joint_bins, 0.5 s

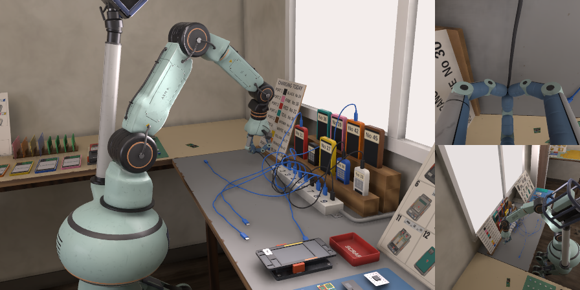R joints -12 18 102 14 48 -147, 450 158 43, -1 22 -97, -87 48 12, 3, tips 0 -10 132, 8 5 132, -8 5 130. Torso joints 177. Base. Camera -208 -1157 515, 34 89 -29, 93 -37 -4

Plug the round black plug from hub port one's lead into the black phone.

117 108 128 120 145 151 1 128 128 128 128 128 128 128 128 128 128 128 128 128
